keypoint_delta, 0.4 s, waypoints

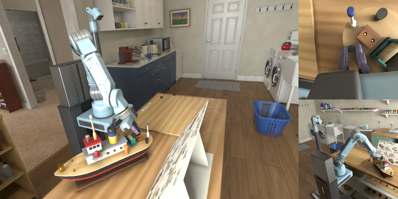R -84 442 688, 50 86 -7, -17 2 -98, 15. Base. Camera 1390, -2 39 92, 100 6 0

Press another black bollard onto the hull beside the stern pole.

R500498501503498514498498484 B500500500
